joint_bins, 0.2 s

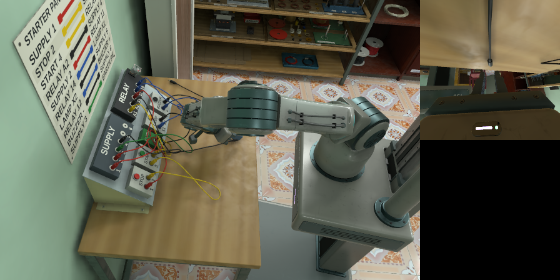R joints -38 61 -47 115 13 58 128, 376 -96 844, -60 -44 -67, 59 -81 1, 21. Torso joints 535. Base. Camera 366 653 1692, 9 -63 -77, -98 -20 6

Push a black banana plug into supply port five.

129 130 129 127 130 127 129 48 128 128 128 128
